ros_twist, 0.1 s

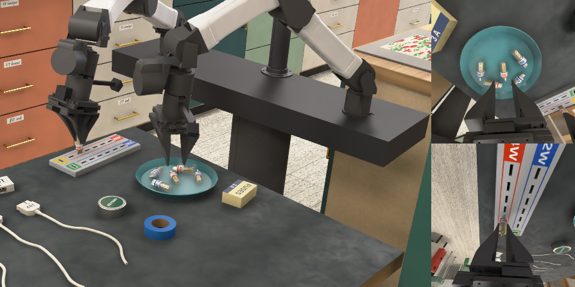R 572 -115 51, 30 0 -95, -3 100 -1, 15. L 500 104 50, -3 -12 -99, 85 -52 3, 34. Camera 1528 945 697, -74 -53 -41, -61 79 8

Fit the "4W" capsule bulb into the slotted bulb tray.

right_twist: {linear: {x: -0.002, y: -0.001, z: -0.028}, angular: {x: 0.00, y: 0.00, z: 0.00}}
right_gripper: {position: 0.011}
left_twist: {linear: {x: 0.000, y: 0.000, z: 0.000}, angular: {x: 0.00, y: 0.00, z: 0.00}}
left_gripper: {position: 0.034}
